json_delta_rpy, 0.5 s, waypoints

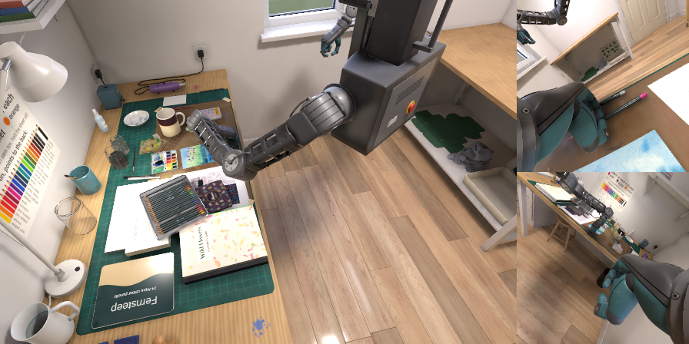R 450 -332 989, 0 0 -100, 35 94 0, 6, tips 18 32 106, 18 62 108, 6 43 74, -10 40 66. L 491 292 748, -5 -7 -100, 41 91 -9, 0, tips 18 -36 105, 19 -54 107, 7 -44 71, -10 -41 63. Base. Camera -364 818 1678, 52 -42 -75, -66 -75 -5

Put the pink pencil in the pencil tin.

{"right": {"position": {"x": -0.1, "y": 0.3, "z": 0.0}, "thumb": {"thumb_x": 0.1, "thumb_y": 0.0, "thumb_z": 0.0}, "index": {"index_x": -0.1, "index_y": -0.1, "index_z": 0.0}, "middle": {"middle_x": 0.0, "middle_y": 0.1, "middle_z": -0.5}, "ring": {"ring_x": 0.0, "ring_y": 0.0, "ring_z": 0.1}}, "left": {"position": {"x": -21.0, "y": 44.4, "z": 31.5}, "rotation": {"roll": 0.5, "pitch": -0.5, "yaw": 11.7}, "thumb": {"thumb_x": 0.7, "thumb_y": -4.5, "thumb_z": -1.8}, "index": {"index_x": 0.7, "index_y": 4.8, "index_z": -2.1}, "middle": {"middle_x": 0.0, "middle_y": -0.1, "middle_z": -5.0}, "ring": {"ring_x": 0.0, "ring_y": -1.0, "ring_z": -5.0}}, "base": {"forward": 0.1, "left": 0.1, "turn_left": 0.0}}
